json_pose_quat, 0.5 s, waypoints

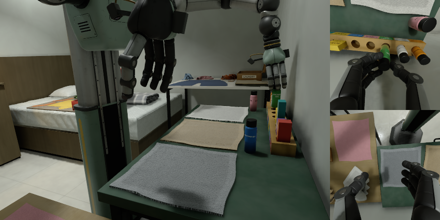R 420 -264 1071, -25 -7 -97, -26 97 0, 78, tips 0 -49 145, 23 47 147, 0 47 147, -23 47 147. L 521 391 983, 18 2 -98, -26 96 -3, 22, tips 0 19 145, 23 -13 145, 0 -21 147, -23 -12 145. Base. Camera 695 -539 1121, -61 75 -25, 78 62 -5
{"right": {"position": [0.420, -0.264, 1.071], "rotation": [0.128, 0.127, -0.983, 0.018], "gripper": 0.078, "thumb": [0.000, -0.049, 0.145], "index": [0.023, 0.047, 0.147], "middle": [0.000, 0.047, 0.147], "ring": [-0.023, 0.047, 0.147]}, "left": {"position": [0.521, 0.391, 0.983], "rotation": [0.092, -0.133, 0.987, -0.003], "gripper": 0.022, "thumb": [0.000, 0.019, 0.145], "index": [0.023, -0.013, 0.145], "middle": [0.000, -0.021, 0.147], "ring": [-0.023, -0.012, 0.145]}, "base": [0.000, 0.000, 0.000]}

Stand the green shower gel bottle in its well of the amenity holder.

{"right": {"position": [0.420, -0.264, 1.070], "gripper": 0.079, "thumb": [0.000, -0.050, 0.145]}, "left": {"position": [0.521, 0.389, 0.974], "rotation": [0.086, -0.131, 0.988, 0.010], "gripper": 0.008, "thumb": [0.000, 0.012, 0.143], "middle": [0.000, -0.010, 0.144]}, "base": [0.000, 0.000, 0.001]}
